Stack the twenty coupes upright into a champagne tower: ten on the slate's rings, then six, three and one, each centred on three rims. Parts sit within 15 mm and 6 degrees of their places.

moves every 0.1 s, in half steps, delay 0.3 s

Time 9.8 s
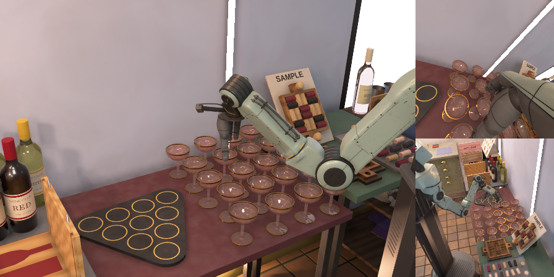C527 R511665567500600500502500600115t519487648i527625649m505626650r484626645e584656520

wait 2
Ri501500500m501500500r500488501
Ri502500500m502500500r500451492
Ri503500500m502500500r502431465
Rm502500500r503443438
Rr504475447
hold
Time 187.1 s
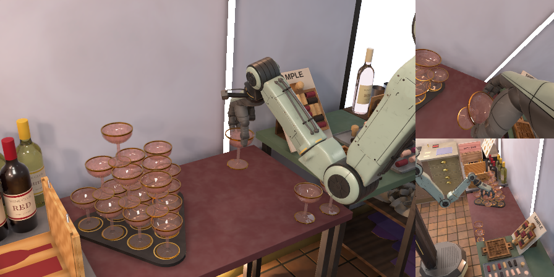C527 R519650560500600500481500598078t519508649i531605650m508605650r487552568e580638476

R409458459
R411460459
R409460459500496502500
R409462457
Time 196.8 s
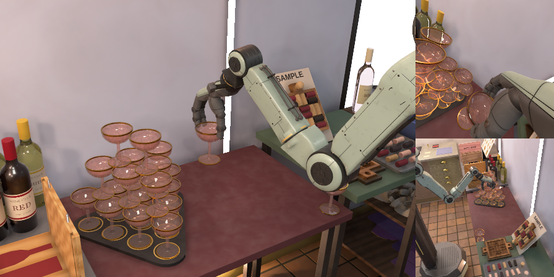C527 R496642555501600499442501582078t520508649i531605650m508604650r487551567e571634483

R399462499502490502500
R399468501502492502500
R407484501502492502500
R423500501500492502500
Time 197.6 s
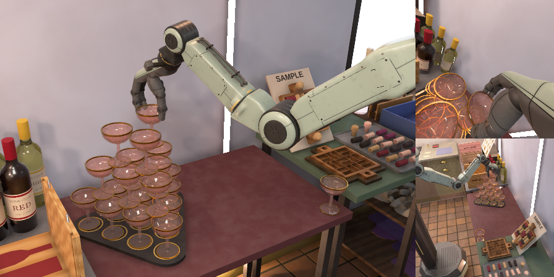C527 R455630555502600499432502574078t520508649i531605650m508604650r487551567e542612492

R502500500500500502500
hold
R500502500
R500510498
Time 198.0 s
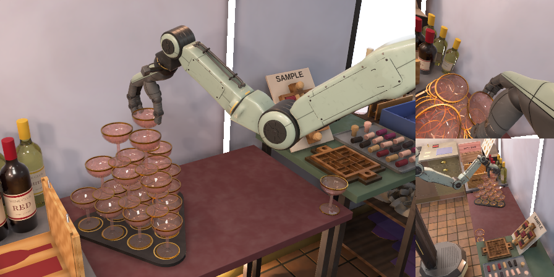C527 R453633555501600500431501573078t520508649i531605650m508604650r487551567e541612492

R501520496
R501522496
R501518496
R500512498
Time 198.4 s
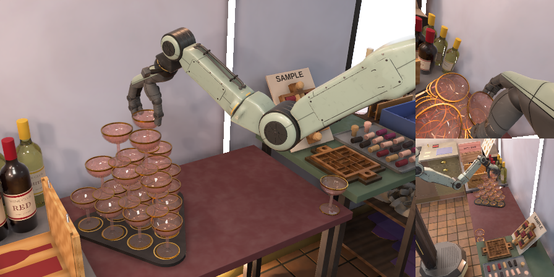C527 R453635555500600500431500573078t520508649i531605650m508604650r487551567e542612492

R500508498t501511500i499494500m500494499
R500502500t500504500i500498500m500498500
R500500500t500499500i500501500m500501500
hold
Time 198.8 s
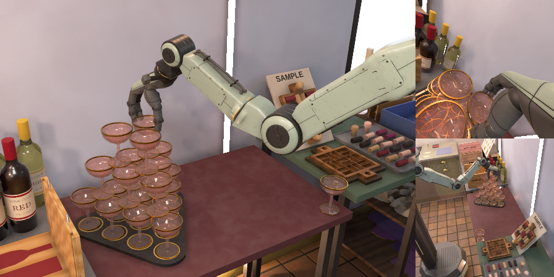C527 R453639554500600500431500573078t520508649i531605650m508604650r487551567e543614491

Ri500501500m500501500
Rt500499500i500501500m500501500
Rt500498500i500503500m500503500
Rt500497500
Rt500498500r500499502
Rr500498506
R500496500t500501500r500497508
R500484500i500499500r500498508
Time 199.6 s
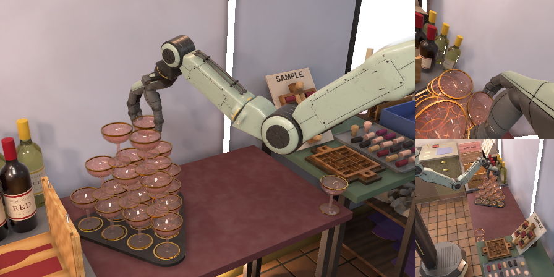C527 R453639554500600500431500573085t520504649i531609650m508608650r487551567e543614491

R506468501t500499500i500501500m500502500r500500506
R526456502t500495500i500504500m500505500r500500504
R550456503
R578474505
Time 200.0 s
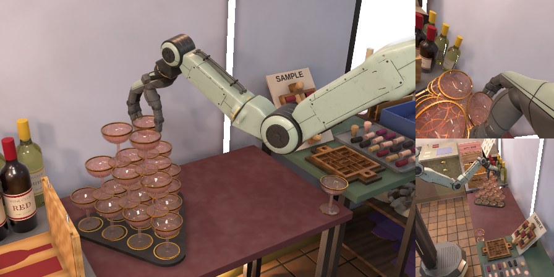C527 R453638554500600500431500573086t520504649i531609650m508608650r487548575e543613491

R598498508
R606518509
R606526509
R606534509
